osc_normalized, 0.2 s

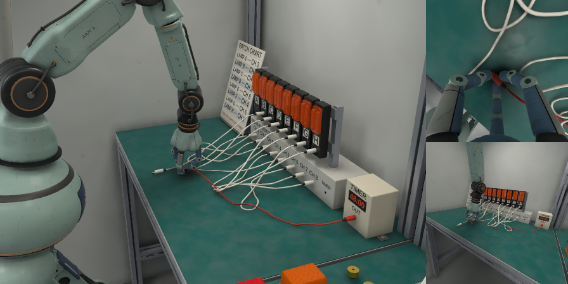R 391 138 17, -7 17 -98, 37 -91 -18, 14, tips 0 -18 145, 11 6 146, -12 7 147. Base. Camera 23 -1136 681, 32 86 -40, 94 -35 -2

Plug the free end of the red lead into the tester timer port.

[0.003, 0.000, 0.021, 0.000, 0.000, 0.000, 1.00, 0.000, 0.000, 0.000, 0.000, 0.000, 0.000, 0.000, 0.000, 0.000, 0.000, 0.000, 0.000]
